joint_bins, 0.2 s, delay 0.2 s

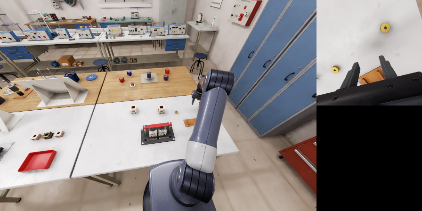R joints 27 57 60 0 64 -11, 574 -256 105, -1 1 -100, -27 -96 -1, 48. Torso joints 576. Base. Head -8 48. Camera 20 141 750, 66 -9 -74, -14 -99 0

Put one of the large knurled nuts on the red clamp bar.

134 153 92 127 137 105 110 128 128 128 128 128 128
